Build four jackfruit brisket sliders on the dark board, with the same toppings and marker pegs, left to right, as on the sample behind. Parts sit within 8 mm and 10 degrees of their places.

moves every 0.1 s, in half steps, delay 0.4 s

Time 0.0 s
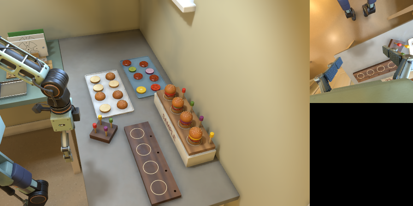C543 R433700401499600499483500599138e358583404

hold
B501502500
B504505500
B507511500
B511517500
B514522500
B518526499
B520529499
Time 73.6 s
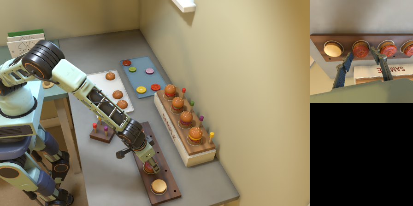C543 R506746415528594520441500581067e424618414

R486476561500500502500
R481488586
R479498600498500502500
R476502604497500504500
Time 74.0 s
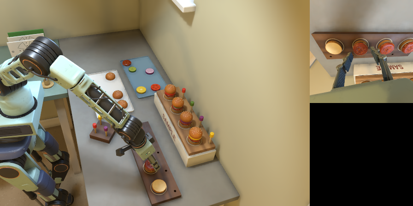C543 R505740417528594520441500581067e422613417

R476502604
R476502606499500504500
R476502604497500504500
R478502606
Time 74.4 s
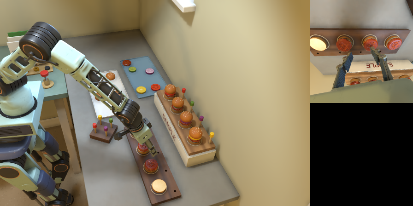C543 R502738435527595519441500581067e422607428

R476502604499500504500
R478502604499500504500
R478502606
R476502606498498502500
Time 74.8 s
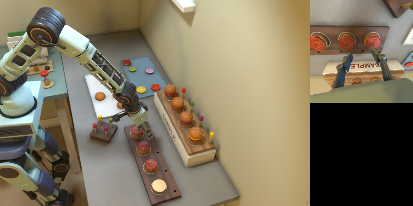C543 R497738456525595517442500581067e423604439

R476502604497498504500
R476502604
R478502606500500502500
R478502604498500502500
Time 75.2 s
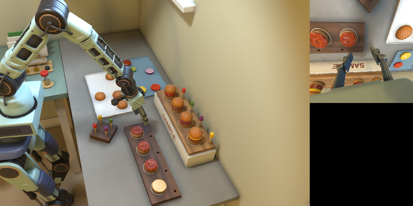C543 R492739482523596516441500581067e423602459

R478502604497500504500
R476502606
R476502606500500502500
R476502606499500504500
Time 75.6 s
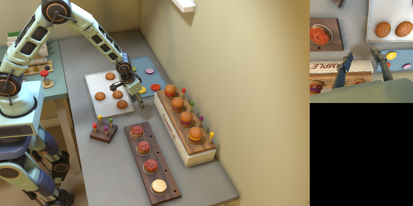C543 R487739504521597515441500581067e421602475

R478502604
R478502604498500502500
R476500606498500502500
R476502604500500502500e480532564
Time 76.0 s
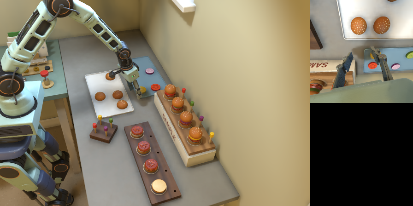C543 R483740524519597513441500581067e418605487

R479502602500500502500
R476502604499500504500
R476500606
R478502606498500502500
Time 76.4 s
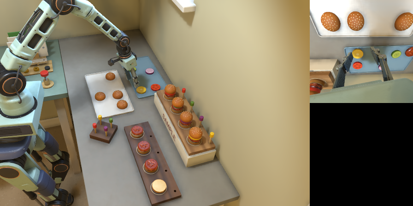C543 R478740547517598511441500581067e415610501

R478502606498500502500
R478502604500500502500
R478502604500500502500
R478502606500498502500
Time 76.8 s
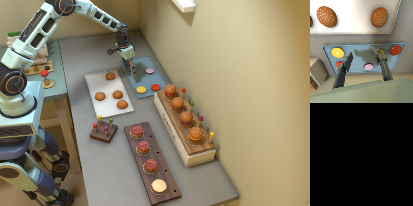C543 R474741570514598510441500581067e411619514

R482508592500498502500
R487512569
R492514543
R497510522
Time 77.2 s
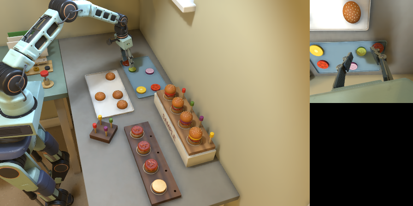C543 R468741596512599508441501581067e409639528

R501504506502500500500
R502500500
hold
hold
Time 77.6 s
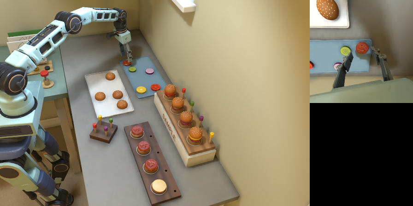C543 R466744608511599507441501581067e410652533

hold
R502504498507490495495
R502508498514480488500
R499508496516476486500
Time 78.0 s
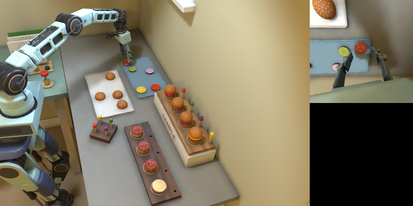C543 R466745609511599508441500581067e410652532

R499508496516474484500
R500510498518472484500
R500510500518472484500
R500510500516474486500
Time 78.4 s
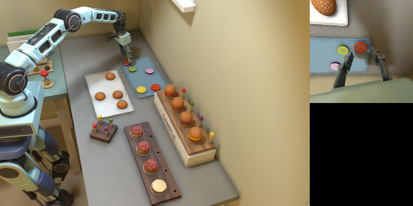C543 R466746608514598514435499576062e409645531

R500510500514476486500
R500516500511482489500
R500522500507490495500
R500522502
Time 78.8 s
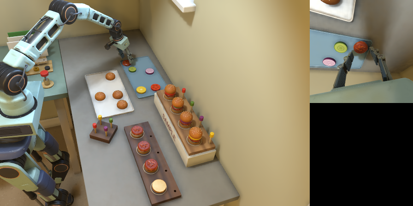C543 R466748608521593530421498561062e408634526

R500516500
R500506500
hold
hold
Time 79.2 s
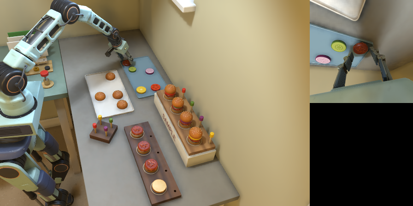C543 R466751608524588540413500550062e412632523

R500500500500500500489
hold
hold
hold
R500500500500500500496
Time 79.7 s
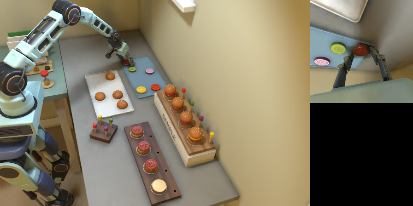C543 R466753608524588541413500550062e413633523

hold
R500492500
R500476498
R505460480
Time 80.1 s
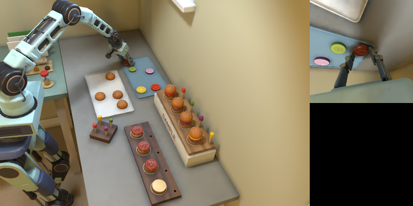C543 R466753608524588541413500550053e413633523

R510446453
R518450428
R524462408
R523480398
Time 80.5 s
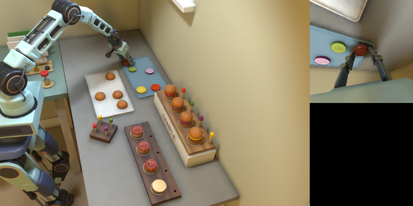C543 R466751608524588541413500550052e412632522

R524490396
R526496394
R526498396
R526500394
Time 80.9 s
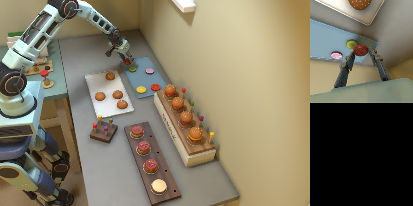C543 R469741594524588541413500550052e414619511

R524500394
R524500396
R524500396
R526500396498500500500
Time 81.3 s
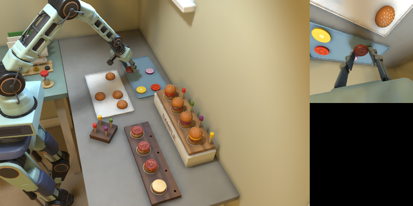C543 R474739571524588541413500550052e421612495

R526500394
R524500394
R524500396
R524500396
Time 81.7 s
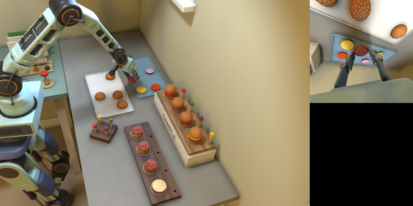C543 R479739548524588541413500550052e427608476

R526500396498500502500
R526500394
R524500394
R524500394
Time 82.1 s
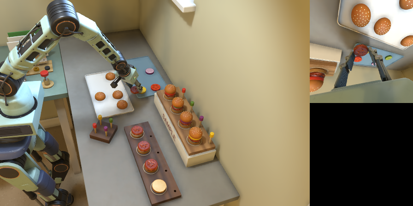C543 R484739525524588541413500550052e429607457

R524500394
R526500396
R526500396
R523498398e480518437
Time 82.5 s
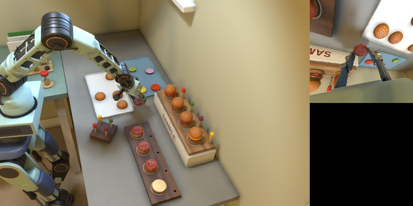C543 R490738500524588540413500550052e427610433

R524498394e478520441
R526498394
R526500394
R523498398
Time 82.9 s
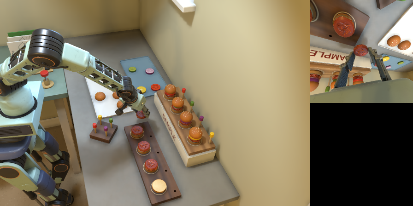C543 R495738480524588541413500550052e424613420

R523498398
R526498396
R525498398
R526498396
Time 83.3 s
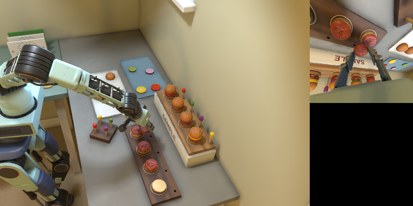C543 R500738457524588541413500550052e419618407

R526498394
R526498394
R525498398
R526500396
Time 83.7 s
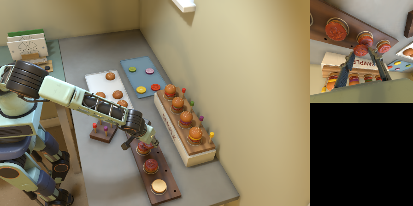C543 R505737431524588541413500550052e415627396

R525502398
R521508414
R516518436
R511520463
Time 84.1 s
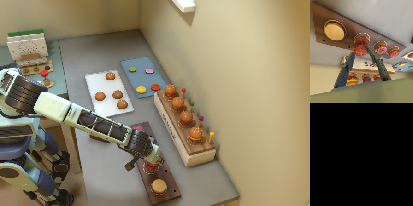C543 R510737408523588541413500550052e416637390

R506514485
hold
hold
hold
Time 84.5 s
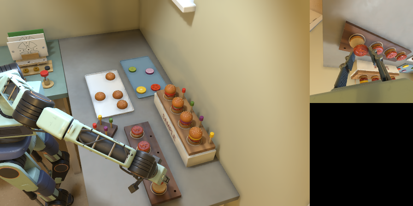C543 R514739392523588541413500550052e419645389

hold
R500514502
R498524502
R498522502
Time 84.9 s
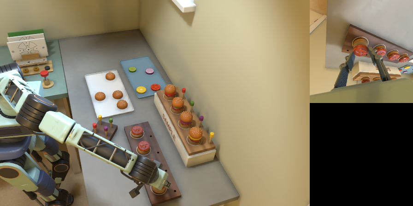C543 R514741391524588541414500550052e420647389

R500512500
hold
hold
R500502500500500500516
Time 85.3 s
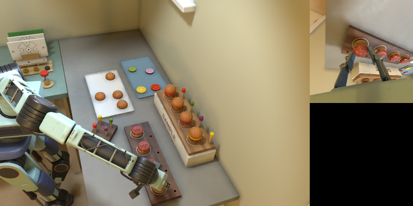C543 R514744391524588541414500550052e420648388

hold
R500500500
hold
R500496500
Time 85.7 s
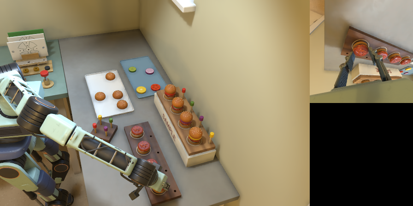C543 R514745391524588541414500550052e420649388

R500484500
R500466502
R499440508
R498418518
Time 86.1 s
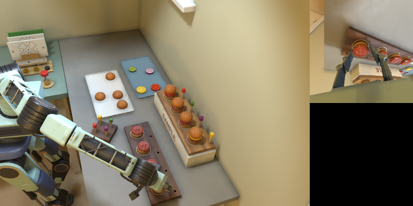C543 R514745391524588541414500550068e420649388

R497410536498500502500
R497414554
R499424572496500503500
R497438582495500505500e493438537
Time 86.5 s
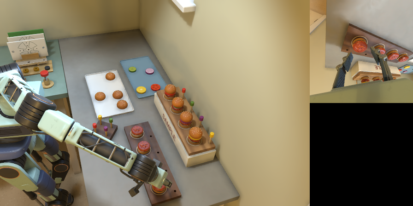C543 R514738391524588541414500550068e419644389

R498450593495502505500e495444540
R497458596496502503500
R495466598494500503500
R497470602493502505500
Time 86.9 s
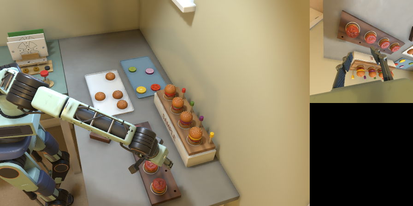C543 R514718404523590538414500551068e415626397

R497478602495502505500
R497484602495502505500
R497486602493502505500
R499488603494502503500
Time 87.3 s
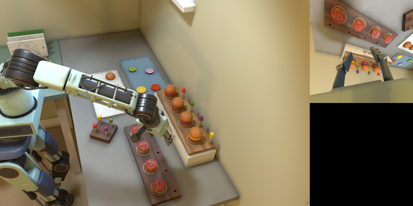C543 R513709426520592533414500552068e416614408

R498492605494502503500
R496494604494502503500
R498494607494500503500
R496498604493502505500
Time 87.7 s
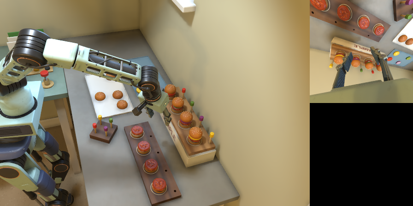C543 R513705448517594528416500553068e419608421

R499500603495502505500
R498500605496502503500e525508554
R496504604494502503500e527512558
R496506606494502503500
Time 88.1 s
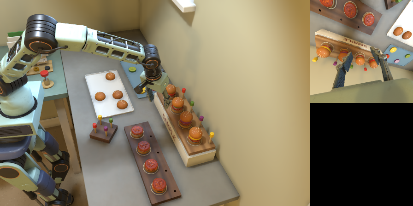C543 R513704469515596524416500554068e422606431

R496510604494502503500
R498514605494502503500
R499518603496502503500
R499522603496502503500
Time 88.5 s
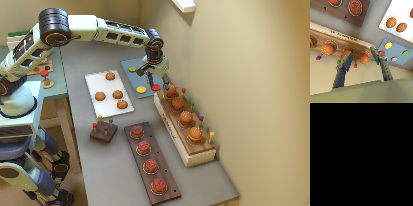C543 R512704494512598518417500556068e429608447

R499528601494502503500
R497536600494502503500
R498546595496500503500
R499556587496500503500
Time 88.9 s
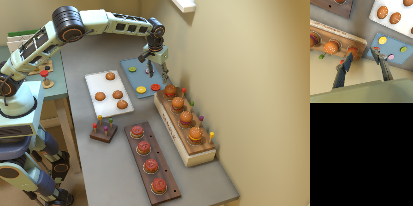C543 R512708517509599513418500557068e435615463

R500568577496502501500
R499580566498502502500
R500592548
R502596531500500500500
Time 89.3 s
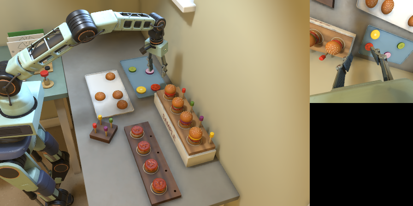C543 R512715536506599509418500558068e440625477

R502580514500500498500
R501560506
R500534500
R500514500
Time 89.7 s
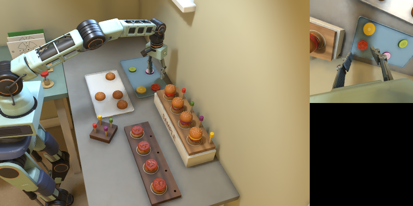C543 R512735550503600506419499559068e444645492

hold
hold
hold
R500508500
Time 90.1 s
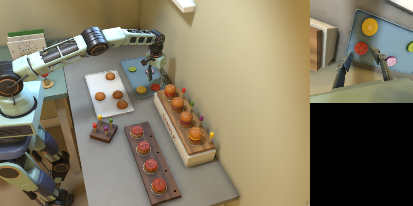C543 R512746552504600506419500559068e444649494

R500518500
R500528500
R500532500
R500526500
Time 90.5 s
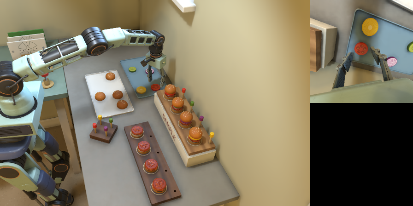C543 R512747552504600506419500559068e444649493

R500516500
R500506500
hold
hold
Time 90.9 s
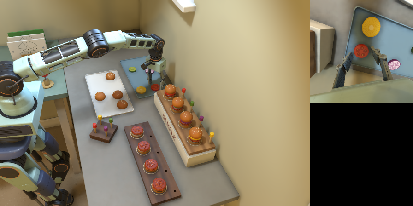C543 R512753552504600506419500559068e445652494

hold
R500500500500500500477
hold
hold
hold
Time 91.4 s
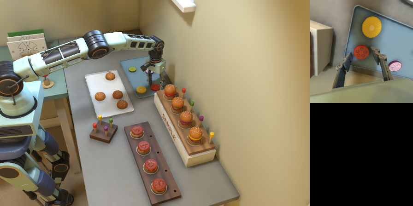C543 R512754552504600506419500559068e445653494

hold
hold
R500492500
R500478500e503492492
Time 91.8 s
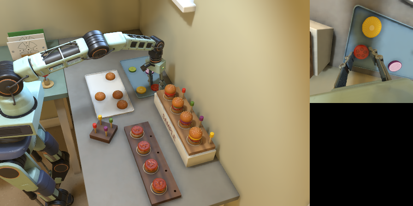C543 R512754552504600506419500559050e445653494

R500452498
R499426496
R494414481
R488418454
